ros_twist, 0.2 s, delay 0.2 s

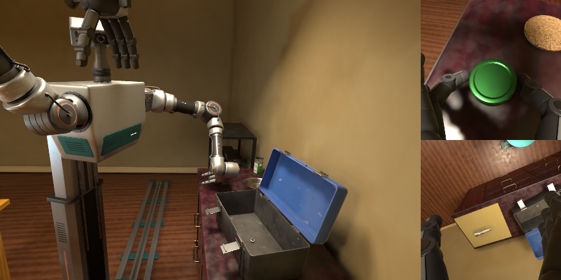R 330 -354 657, 0 0 -100, 0 100 0, 126, tips 0 -75 145, 23 74 147, 0 74 147, -23 74 147. L 424 466 40, -41 70 -58, 88 47 -5, 58, tips 0 41 145, 23 -86 142, 0 -34 146, -23 -89 140. Base. Camera 669 -831 641, -21 94 -27, 97 23 4

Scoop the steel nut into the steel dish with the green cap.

right_twist: {linear: {x: 0.000, y: 0.000, z: 0.000}, angular: {x: 0.00, y: 0.00, z: 0.00}}
right_gripper: {position: 0.126}
right_thumb: {thumb_x: 0.000, thumb_y: 0.000, thumb_z: 0.000}
right_index: {index_x: 0.000, index_y: 0.000, index_z: 0.000}
right_middle: {middle_x: 0.000, middle_y: 0.000, middle_z: 0.000}
right_ring: {ring_x: 0.000, ring_y: 0.000, ring_z: 0.000}
left_twist: {linear: {x: 0.065, y: -0.133, z: 0.189}, angular: {x: -0.18, y: -0.77, z: 0.38}}
left_gripper: {position: 0.043}
left_thumb: {thumb_x: 0.000, thumb_y: 0.000, thumb_z: 0.000}
left_index: {index_x: 0.000, index_y: 0.000, index_z: 0.000}
left_middle: {middle_x: 0.000, middle_y: 0.000, middle_z: 0.000}
left_ring: {ring_x: 0.000, ring_y: 0.000, ring_z: 0.000}
cmd_vel: {linear: {x: 0.000, y: 0.000}, angular: {z: 0.00}}
